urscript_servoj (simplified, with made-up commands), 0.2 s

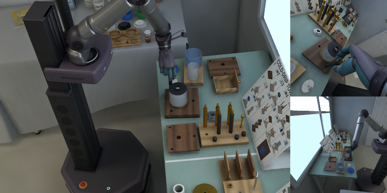R joints -6 52 32 112 107 -65 -22, 429 108 147, -4 -1 -100, 35 -94 -1, 24, tips 15 27 124, 24 66 125, 6 67 125, -10 42 60, -21 40 55. Torso joints 784. Base. Camera 726 -1293 1490, -21 66 -72, 97 20 -10
servoj([-0.1122, 0.9132, 0.5552, 1.9498, 1.8687, -1.1390, -0.3761])
rq_move(190)
set_thumb([0.015, 0.027, 0.124])
set_index([0.024, 0.066, 0.125])
set_middle([0.006, 0.067, 0.125])
set_ring([-0.010, 0.042, 0.060])
set_little([-0.021, 0.040, 0.055])
set_torso([0.784])
set_base([0.000, 0.000, 0.0000])

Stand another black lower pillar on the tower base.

rq_move(192)
set_thumb([0.015, 0.028, 0.125])
set_index([0.024, 0.066, 0.126])
set_middle([0.006, 0.066, 0.126])
set_ring([-0.010, 0.042, 0.063])
set_little([-0.021, 0.040, 0.057])
